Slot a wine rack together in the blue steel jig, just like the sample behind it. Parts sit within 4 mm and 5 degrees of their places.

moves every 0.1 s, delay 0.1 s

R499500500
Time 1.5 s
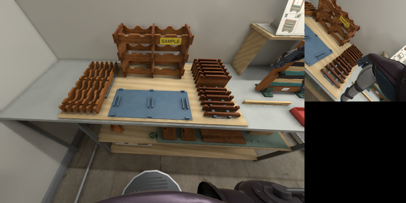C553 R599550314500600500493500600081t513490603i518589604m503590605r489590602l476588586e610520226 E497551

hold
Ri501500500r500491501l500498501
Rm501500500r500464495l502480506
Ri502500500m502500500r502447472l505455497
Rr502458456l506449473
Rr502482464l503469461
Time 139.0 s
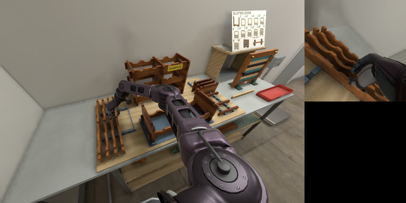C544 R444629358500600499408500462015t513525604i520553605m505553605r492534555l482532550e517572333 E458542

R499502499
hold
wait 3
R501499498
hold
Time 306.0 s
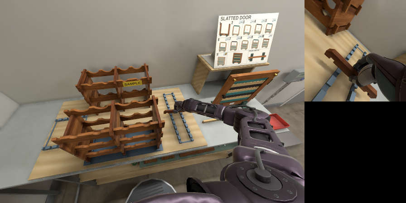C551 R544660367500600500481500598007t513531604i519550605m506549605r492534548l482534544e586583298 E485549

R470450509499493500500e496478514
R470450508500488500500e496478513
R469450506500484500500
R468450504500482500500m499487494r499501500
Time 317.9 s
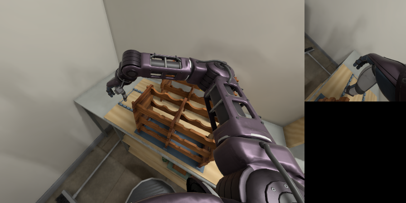C551 R463588331501600501410501544057t512504604i520574605m505574605r492534555l482532551e550555321 E485549

done
